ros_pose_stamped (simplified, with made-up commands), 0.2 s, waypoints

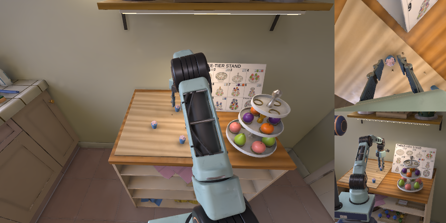R 666 -48 55, 0 -1 -100, -70 -71 1, 49. Base. Camera 3 122 620, 73 -11 -67, -15 -99 0
pose: {position: {x: 0.6659, y: -0.0480, z: 0.0550}, orientation: {x: 0.925, y: -0.380, z: 0.001, w: 0.003}}
gripper: {position: 0.0488}
base: {forward: 0.0000, left: 0.0000, turn_left: 0.000}

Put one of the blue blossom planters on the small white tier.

pose: {position: {x: 0.6659, y: -0.0480, z: 0.0500}, orientation: {x: 0.925, y: -0.380, z: 0.001, w: 0.003}}
